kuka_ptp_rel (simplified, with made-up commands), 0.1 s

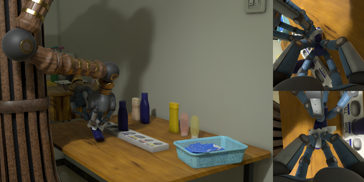R joints -14 -36 -7 115 28 -72 53, 212 -5 92, -5 53 -85, 75 -55 -38, 0, tips 0 -9 181, 13 3 182, 1 10 180, -12 -3 180. L joints -51 -46 16 108 74 -45 -14, 214 72 101, 5 -78 -63, -98 8 -18, 24, tips 0 20 177, 19 -3 178, -4 -24 178, -25 1 179. Torso joints 573. Camera -339 -1623 495, 42 90 -15, 91 -42 -1

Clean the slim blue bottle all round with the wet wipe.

R: PTP_REL {A1 -0.01, A2 0.04, A3 -0.65, A4 0.46, A5 -1.18, A6 -0.26, A7 0.92}
R: SET_index({index_x -1.0, index_y 0.1, index_z -1.0})
R: SET_middle({middle_x 0.5, middle_y -0.9, middle_z -1.0})
R: SET_ring({ring_x 1.0, ring_y 0.1, ring_z -1.0})
L: PTP_REL {A1 -0.03, A2 -0.04, A3 -0.07, A4 -0.03, A5 0.17, A6 0.23, A7 -0.78}
L: GRIP(9.1)
